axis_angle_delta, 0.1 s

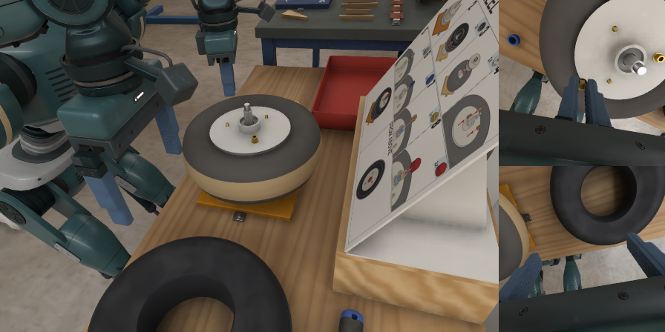R 457 -297 266, 1 -1 -100, 0 -100 1, 110. L 426 36 198, 0 0 -100, 28 -96 0, 10. Base. Camera 685 -541 529, -29 70 -65, 95 30 -10

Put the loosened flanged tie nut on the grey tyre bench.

right position: 0.0 0.0 0.0
left position: -0.4 3.3 -0.8; rotation: 0.00 0.00 -1.00 9.5; gripper: 0.0
base: 0.0 0.0 0.0
